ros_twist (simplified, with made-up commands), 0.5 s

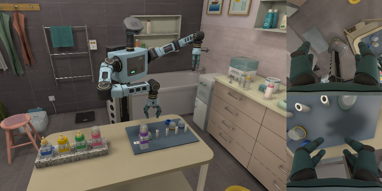R 422 -156 115, -1 -1 -100, -68 -73 1, 49, tips 19 -32 131, 19 32 131, -19 32 131, -19 -32 131. L 428 365 369, 0 0 -100, 52 -86 0, 112, tips 19 66 131, 19 -66 131, -19 -66 131, -19 66 131. Base. Camera 1104 -968 757, -62 66 -42, 73 69 0

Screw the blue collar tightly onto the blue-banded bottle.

right_twist: {linear: {x: 0.072, y: 0.186, z: -0.089}, angular: {x: 0.01, y: 0.00, z: 0.15}}
right_gripper: {position: 0.048}
right_thumb: {thumb_x: 0.000, thumb_y: 0.000, thumb_z: 0.000}
right_index: {index_x: 0.000, index_y: 0.000, index_z: 0.000}
right_middle: {middle_x: 0.000, middle_y: 0.000, middle_z: 0.000}
right_ring: {ring_x: 0.000, ring_y: 0.000, ring_z: 0.000}
left_twist: {linear: {x: 0.000, y: 0.002, z: -0.001}, angular: {x: 0.00, y: 0.00, z: 0.00}}
left_gripper: {position: 0.112}
left_thumb: {thumb_x: 0.000, thumb_y: 0.000, thumb_z: 0.000}
left_index: {index_x: 0.000, index_y: 0.000, index_z: 0.000}
left_middle: {middle_x: 0.000, middle_y: 0.000, middle_z: 0.000}
left_ring: {ring_x: 0.000, ring_y: 0.000, ring_z: 0.000}
cmd_vel: {linear: {x: 0.000, y: 0.000}, angular: {z: 0.000}}
